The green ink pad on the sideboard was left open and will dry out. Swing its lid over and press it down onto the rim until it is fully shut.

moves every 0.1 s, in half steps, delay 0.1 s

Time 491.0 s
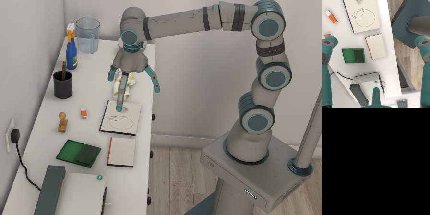C538 R495757599500600500569500428185t500394679i591553679m409553679e597664575

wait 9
Rt500501500i499500500m501500500
R496500499500502500500t500512500i490494500m510494500
R492500499500506500500
R486500497500512500500t500510499i491495499m509495499
R481500494501516503500t500507499i491495499m509495499
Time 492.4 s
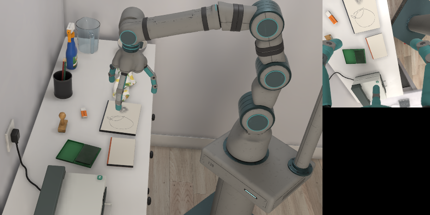C538 R494757599500600500567500426169t500406679i582547679m418547679e596664575

R473502493501522503500t500506500i490494500m510494500
R466502493499526502500t500506500i490494500m510494500
R461504491499526504500t500506500i489494500m511494500
R457506489500526504500t500507500i490494500m510494500
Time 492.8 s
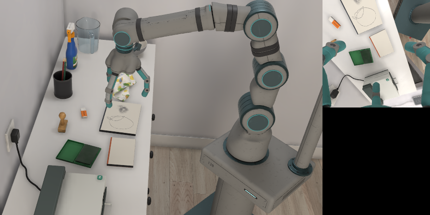C538 R487758597498600500552501415146t500414679i570541679m430541679e592665575

R456508491500526504500t500508500i490494500m510494500
R456510491500526504500t500509500i490494500m510494500
R457512489500526504500t500509500i490494500m510494500
R457516489500526504500t500509500i490494500m510494500
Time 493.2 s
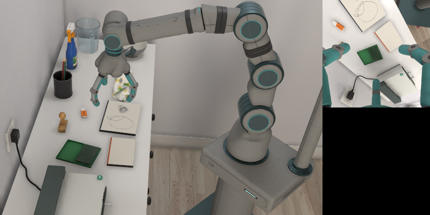C538 R477760595496600501534502406120t500424679i558533679m442533679e584667575

R456520491500526506500t500509500i490494500m510494500
R456522491500526506500t500509500i490494500m510494500
R456524491500526506500t500512500i490494500m510494500
R457530489498528506500t500512500i489494496m511494496
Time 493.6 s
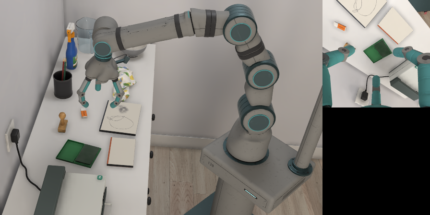C538 R468764593493600502513503401095t500435679i546526679m454526679e576669575

R459534490498528506500t500512500i489494490m511494490
R456536491500526506500t500512500i490494486m510494486
R457540489498526506500t500512496i490494486m510494486
R457542489498526506500t500512490i491495491m509495491
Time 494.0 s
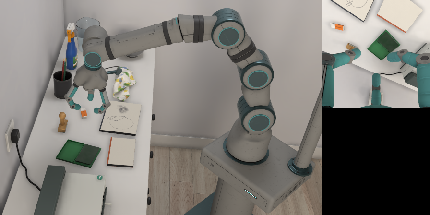C538 R459771591490599503494502400066t500449679i533519670m467519670e568673574

R458546492498526506500t500511487i491495496m509495496
R456550491498526506500t500511486i494497499m506497499
R457552489498526506500t500511492i495497500m505497500
R459554490498526506500t500509496i495497500m505497500
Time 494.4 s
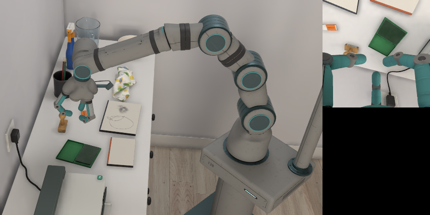C538 R448783588488599503471500404038t500466663i523513661m477513661e558679573

R461554491498526506500t500506499
R464554492496526505500t500505500
R470552494496526505500t500504500
R478552496497526503500t500503499i499499499m502499499
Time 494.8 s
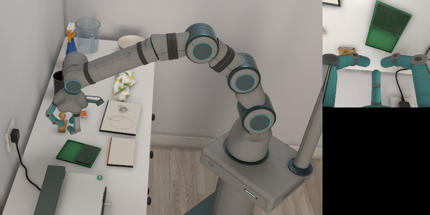C538 R439795586486599504452497412026t500475661i518511661m482511661e549686571

R484550496497526503500t500504498i496498497m504498497
R492548499497526503500t500502500i500501500m499500500
R496540499497522503500i501501501m499501501
R500532500497518503500
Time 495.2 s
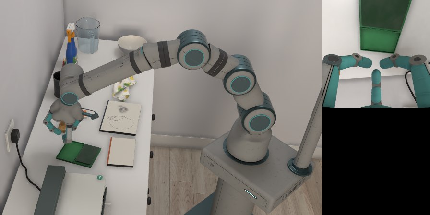C538 R436807585485599504436494424021t500479660i517510660m483510660e544692571

R500522500497512501500
R500514500500508500500
R500506500
hold
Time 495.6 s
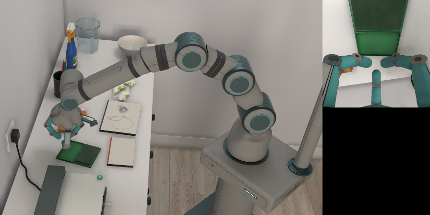C538 R436811585485599504429493430023t500478661i518511661m482511661e542694571

hold
R498514499
R496530499
R497536497
R496532499
